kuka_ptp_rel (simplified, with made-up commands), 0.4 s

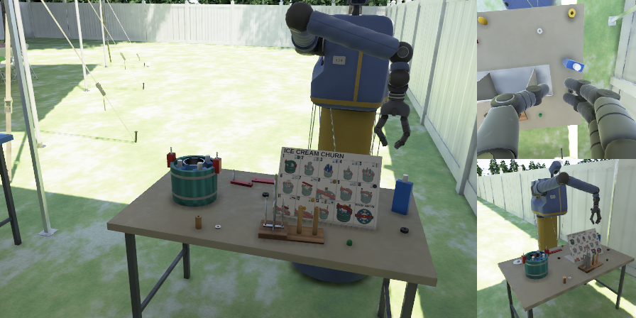R joints 105 -2 -107 96 -69 13 103, 647 247 319, 0 3 -100, 7 100 3, 26, tips 0 -25 177, 15 24 179, -15 23 178. Torso joints 781. Base. Camera 2350 190 822, -88 -32 -35, -34 94 1

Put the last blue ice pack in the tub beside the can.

PTP_REL {A1 -4.28, A2 -6.85, A3 -2.52, A4 -6.17, A5 2.13, A6 -2.52, A7 -3.49}
GRIP(25.5)
SET_torso({t1 0.9})
